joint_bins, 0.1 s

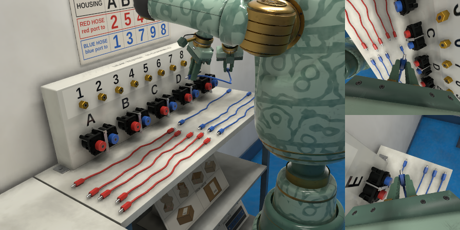R joints 109 54 -129 114 -150 91 -82, 473 -372 143, 29 -42 -86, -83 -56 -1, 15. L joints 108 5 -107 104 -129 91 -49, 436 -33 210, 33 2 -94, 79 -55 27, 15. Torso joints 357. Base. Camera -215 914 554, 57 -72 -40, -80 -60 -6

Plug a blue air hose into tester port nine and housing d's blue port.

133 127 129 133 129 126 119 1 127 130 129 130 125 120 122 0 128 128 128 128
